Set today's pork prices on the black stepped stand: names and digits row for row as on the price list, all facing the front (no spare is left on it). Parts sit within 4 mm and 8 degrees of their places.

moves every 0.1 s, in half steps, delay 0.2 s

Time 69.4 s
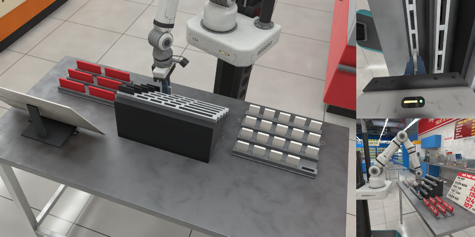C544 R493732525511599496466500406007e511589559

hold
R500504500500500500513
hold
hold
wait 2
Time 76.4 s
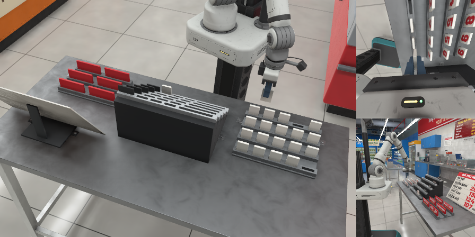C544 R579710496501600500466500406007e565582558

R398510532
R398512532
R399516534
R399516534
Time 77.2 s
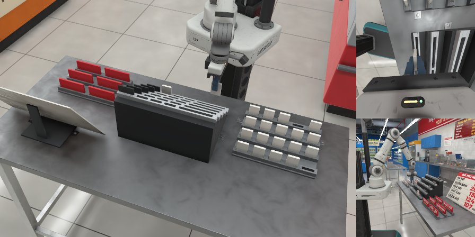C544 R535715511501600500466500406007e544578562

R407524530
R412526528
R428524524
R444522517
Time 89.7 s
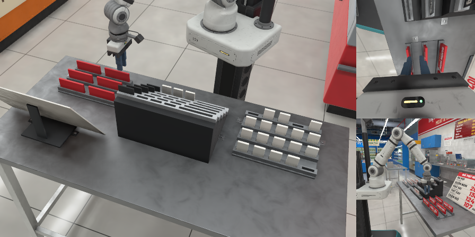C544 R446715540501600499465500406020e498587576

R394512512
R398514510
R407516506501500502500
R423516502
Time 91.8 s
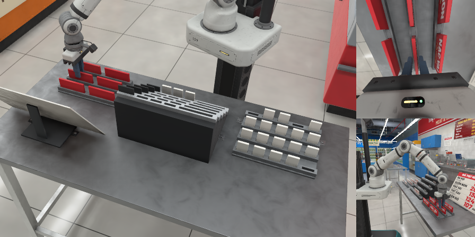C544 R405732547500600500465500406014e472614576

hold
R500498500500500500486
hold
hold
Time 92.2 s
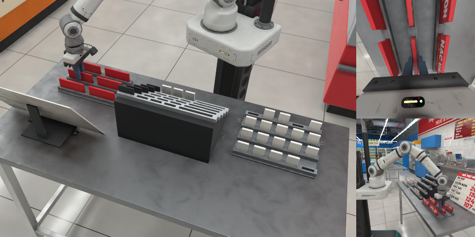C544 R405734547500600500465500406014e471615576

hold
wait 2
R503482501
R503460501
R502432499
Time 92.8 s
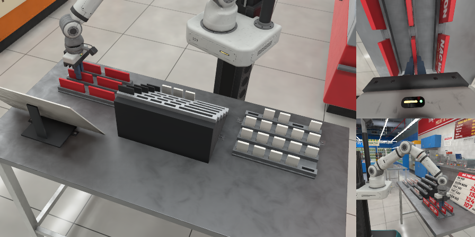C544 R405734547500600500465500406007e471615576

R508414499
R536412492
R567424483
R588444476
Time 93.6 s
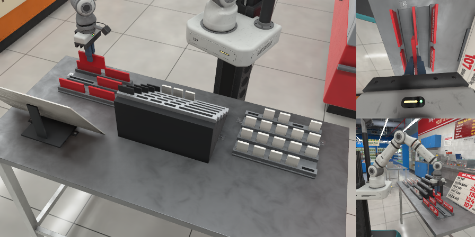C544 R419709543499600500465500406007e489593578

R609490471
R609492471
R609496470
R607498470
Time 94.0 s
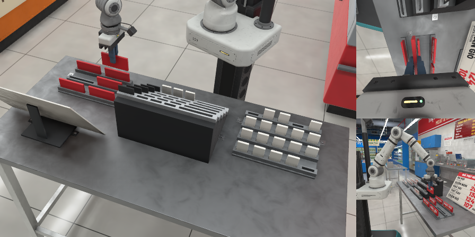C544 R446705535499600500465500406007e503584577

R607500470
R609500471499498498500
R609502470
R609504470
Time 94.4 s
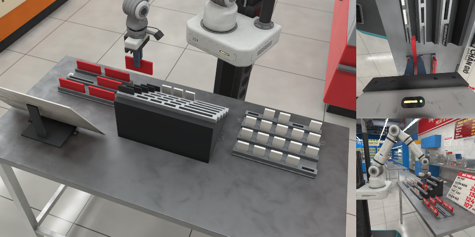C544 R469704529499600500465500406007e515578576

R609506470
R609508470
R607510470
R606514469
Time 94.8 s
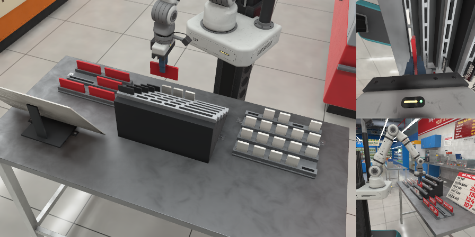C544 R492705522499600500466500406007e526576574

R606518469
R606522469
R601526473
R583536476
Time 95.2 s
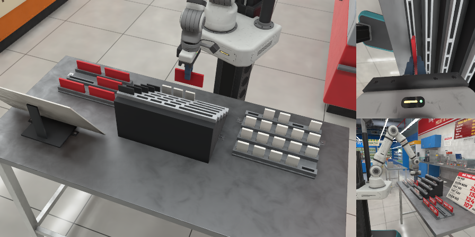C544 R515708515499600500466500406007e536576570

R561546481
R532554489
R511556495
R502544499
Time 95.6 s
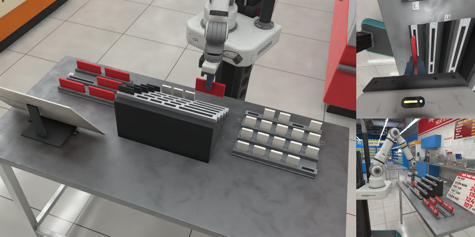C544 R533716510499600500466500406007e542579562

R500528500
R500516500
R498508501
hold
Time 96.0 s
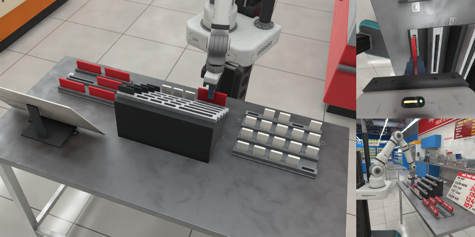C544 R535725510500600500466500406007e542584554

R500500500
hold
hold
R500504500
R500510500
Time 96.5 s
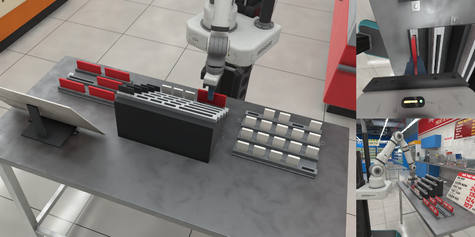C544 R535726510500600500466500406007e542585553

R500516500
R500518500
R500520500
R500520500
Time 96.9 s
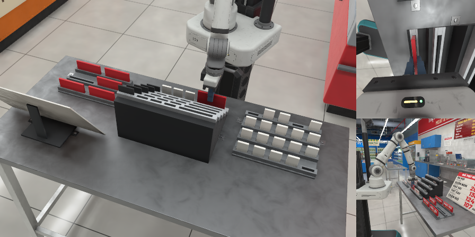C544 R535728510500600500466500406007e542586552

R500514500
hold
hold
R500500500500500500513
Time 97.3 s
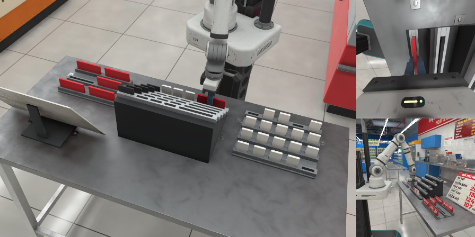C544 R535732510500600500466500406007e541588549

hold
hold
hold
hold
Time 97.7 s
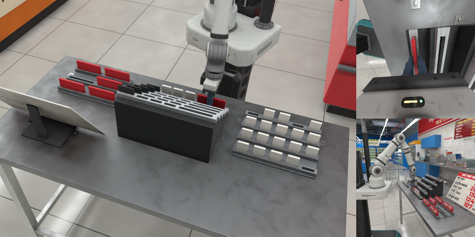C544 R535732510499600500466500406012e541588549

hold
R500484500
R503464501
R512436497
R525420492
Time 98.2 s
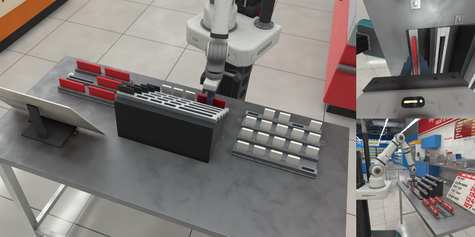C544 R535731509499600500466500406020e541588549

R550428479
R575448466
R589470454
R593484448
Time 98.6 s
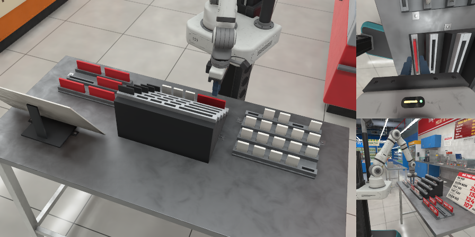C544 R540717507499600500466500406020e546580560

R591494442
R589502439499500498500
R588508435
R584510432
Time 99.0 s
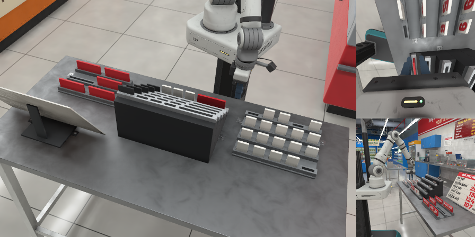C544 R557712498499600500466500406020e555582557

R582512431
R580514427
R577518424
R574520423
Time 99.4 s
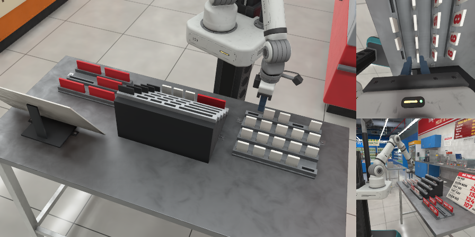C544 R578714482499600501466500406020e565590548

R569522426
R561522429
R549524441
R535522453
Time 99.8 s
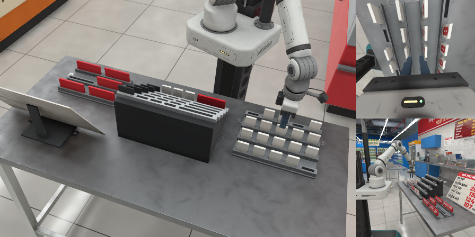C544 R594719465499600501466500406020e573603537

R520518470
R511516485
R504512494
R501508497
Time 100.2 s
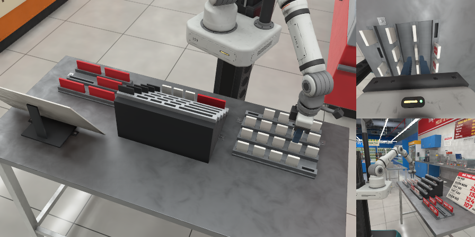C544 R602723455499600501466500406020e578615530

hold
hold
hold
R498522501
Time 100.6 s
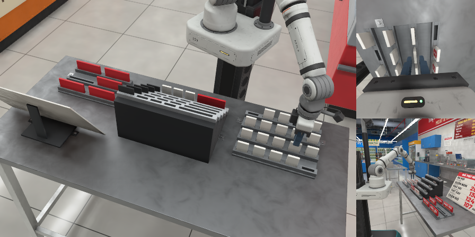C544 R603725454500600500466500406020e578617529

R498542501499500498494
R500544500
R500530500
R501514502
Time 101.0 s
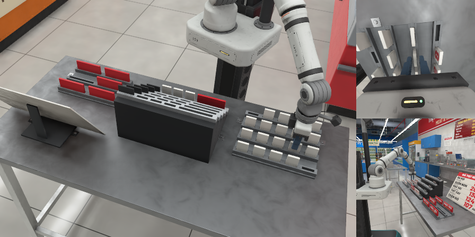C544 R602731454500600500466500406020e579619528

hold
hold
R500500500500500500486
hold
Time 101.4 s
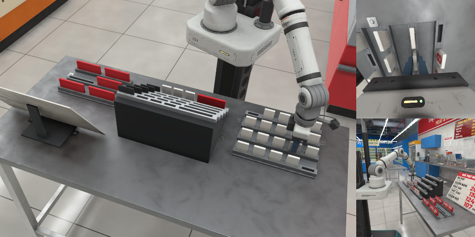C544 R602734454500600500466500406014e579621527

hold
hold
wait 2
R500484500
R500464500
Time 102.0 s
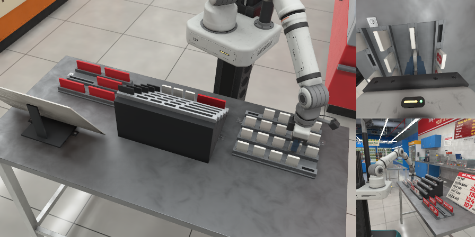C544 R602734454500600500466500406007e579621527

R498434501
R495414504
R476416521
R455428538
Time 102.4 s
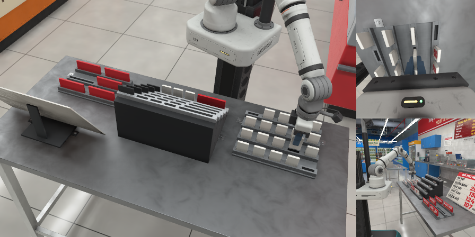C544 R602724454501600500466500406007e578617529

R432446550
R420462557
R414476560
R412482559
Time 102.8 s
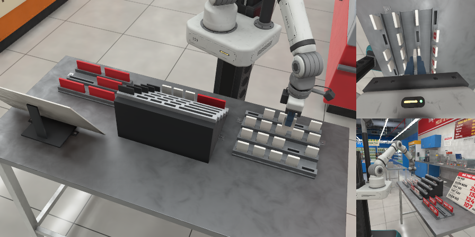C544 R591710463501600499466500406007e572602538

R409488558
R407494558
R407496556
R405498553
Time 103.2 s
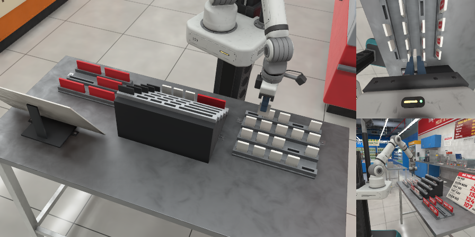C544 R572707475501600499466500406007e562590547

R404500551
R404502551
R403504549
R403504547
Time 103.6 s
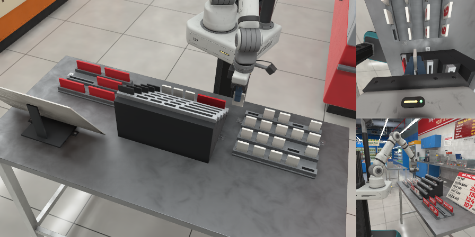C544 R552706487501600500466500406007e552583555

R402506545
R403506543
R402508541
R400510540
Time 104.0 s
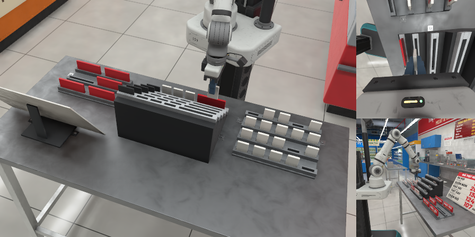C544 R531707497501600500466500406007e543580560

R399512538
R400512535
R405514531
R409516527
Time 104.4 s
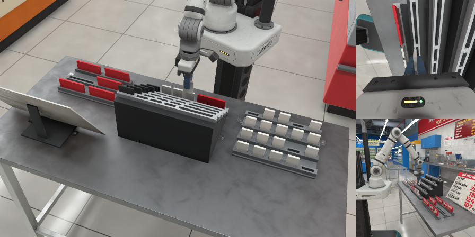C544 R509710506501600499466500406007e533580563

R424518521
R442518516
R463516509
R480512504
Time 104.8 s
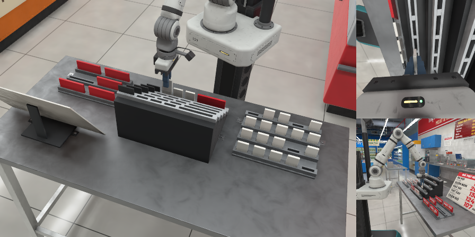C544 R492713512501600499466500406007e523582564

R494510500
R500508500
hold
R500500500
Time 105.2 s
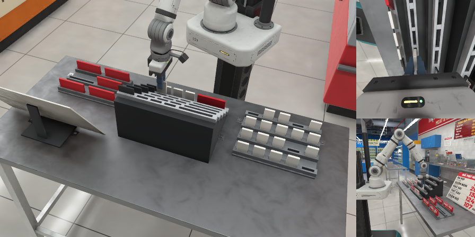C544 R488716513501600500466500406007e519584562

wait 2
R500506500
R500512500
R500516500
R500518500
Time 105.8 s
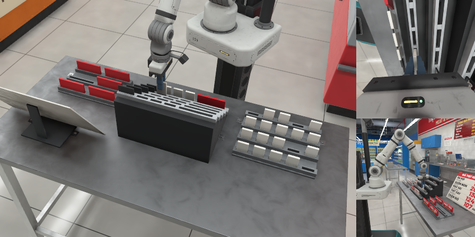C544 R488717513501600500466500406007e519584562

R500520500
R500520500
R500512500
hold
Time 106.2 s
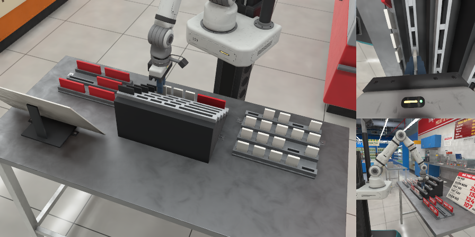C544 R488721512501600500466500406007e517586560

hold
R500500500500500500513
hold
hold
hold
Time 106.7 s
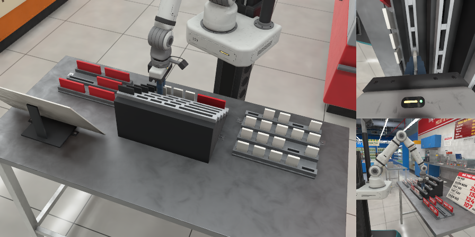C544 R488722513501600500466500406010e517587559

hold
hold
R501484502
R504466500
R526448500
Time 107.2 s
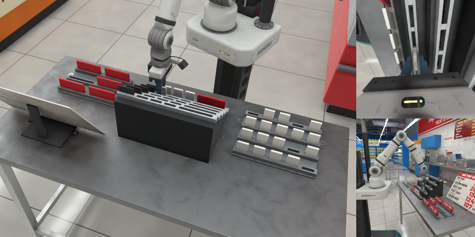C544 R488723513501600500466500406020e517587559

R550440496
R579450491
R596468486
R603484483
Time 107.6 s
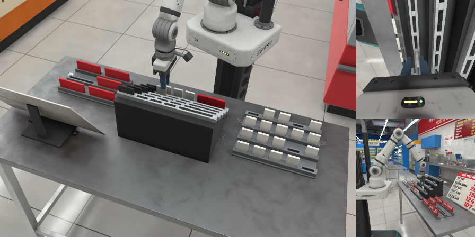C544 R491714512501600500466500406020e523581564

R604492478
R605498476
R604504474
R603508472
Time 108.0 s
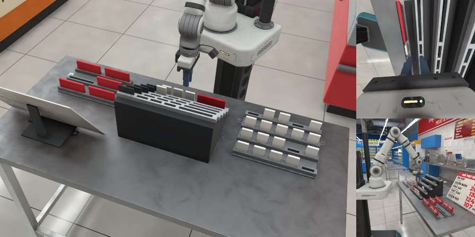C544 R514708508500600500466500406020e534578566

R604510469
R603512466
R600514465
R599516463
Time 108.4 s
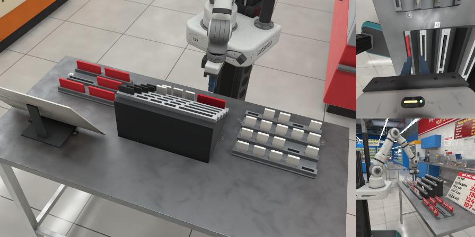C544 R534709503500600500466500406020e544579562

R599518461
R600518458
R597518457
R596522455
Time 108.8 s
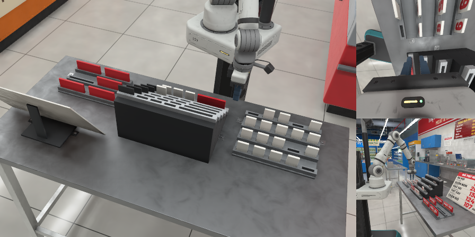C544 R558713494500600500466500406020e554583555

R593524452
R588524452
R579524456
R564524462
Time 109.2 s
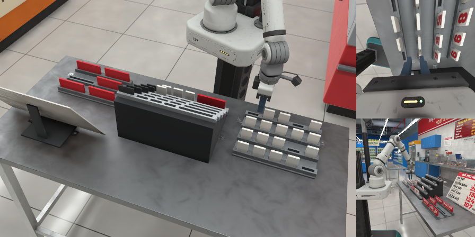C544 R579717484500600500466500406020e565590547

R548524469
R530520479
R515514489
R505510496
